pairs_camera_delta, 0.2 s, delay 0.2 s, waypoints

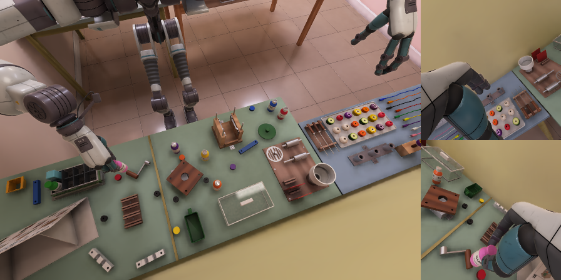R -339 79 658, 0 43 90, 51 78 -37, 7, tips 23 40 153, 24 80 155, 9 56 79. L 523 -283 622, 0 43 90, -27 -87 41, 119, tips 22 14 152, 30 -130 154, 6 -130 154. Base. Camera 767, 0 -42 -91

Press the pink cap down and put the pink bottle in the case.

R: position x=-104 y=+5 z=-2 rotation rx=+0.2 ry=-0.1 rz=-0.1 grip=-7 thumb thumb_x=+2 thumb_y=+12 thumb_z=-3 index index_x=+2 index_y=-11 index_z=-3 middle middle_x=+0 middle_y=-1 middle_z=+0 | L: position x=+0 y=+1 z=+0 rotation rx=+0.1 ry=+0.0 rz=+0.0 | base forward=+1 left=+0 turn_left=+0.0
